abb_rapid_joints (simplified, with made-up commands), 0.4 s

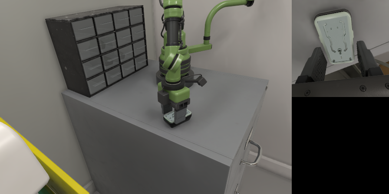R joints 29 56 104 -6 23 -135, 279 -154 41, 0 0 -100, 98 19 0, 55. Camera 730 -386 404, -82 26 -50, 35 93 -8
MoveAbsJ [28.7,55.9,104.2,-6.1,22.9,-135.2], v10, fine, tool0;
g_MoveTo 55.0;

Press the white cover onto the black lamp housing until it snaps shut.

MoveAbsJ [26.5,53.1,107.9,-5.9,21.8,-132.7], v40, fine, tool0;
g_MoveTo 18.2;
